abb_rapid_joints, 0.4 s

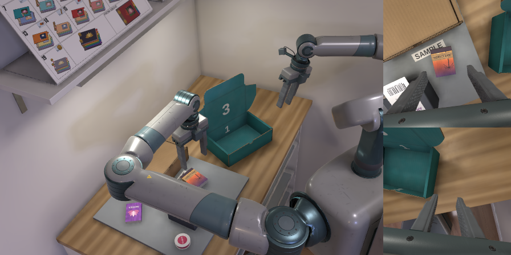R joints 104 54 -98 105 102 -76 46, 616 -266 147, 12 23 -97, 10 -97 -22, 41. L joints 99 39 -92 105 97 -91 76, 590 184 126, 0 -1 -100, 17 -99 1, 86. Torso joints 628. Base. Camera -317 651 1161, 67 -35 -66, -53 -84 -9
T_ROB_R: MoveAbsJ [104.3,53.6,-98.2,105.1,101.6,-76.2,45.9], vmax, fine, tool0;
T_ROB_R: g_MoveTo 40.5;
T_ROB_L: MoveAbsJ [98.8,38.8,-92.4,105.4,97.2,-90.7,76.4], vmax, fine, tool0;
T_ROB_L: g_MoveTo 86.5;
Set_torso [627.8];
Set_base [0.0,0.0,0.0];

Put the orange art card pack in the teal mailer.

T_ROB_R: MoveAbsJ [104.3,53.6,-98.2,105.0,101.6,-76.3,45.9], vmax, fine, tool0;
T_ROB_L: MoveAbsJ [99.0,39.9,-92.7,105.6,97.4,-91.1,76.5], vmax, fine, tool0;
